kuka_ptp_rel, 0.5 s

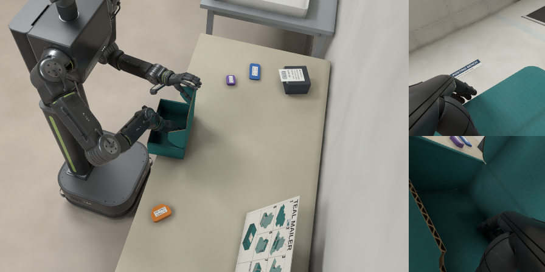R joints 53 27 -106 100 9 -51 76, 410 -1 813, 2 1 -100, 85 53 2, 81, tips 13 -7 103, 18 88 105, 4 90 105, -11 90 102, -24 88 86. L joints -14 1 -16 118 -11 5 8, 488 60 1070, 91 -27 -31, -29 8 -95, 81, tips 12 10 103, 17 -88 104, 3 -90 105, -11 -90 102, -24 -88 86. Torso joints 832. Base. Camera 795 -928 2373, -13 52 -84, 95 32 6

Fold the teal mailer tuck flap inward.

R: GRIP(69.4)
L: PTP_REL {A1 -3.59, A2 -0.63, A3 -0.18, A4 -0.07, A5 -0.60, A6 3.38, A7 -0.94}
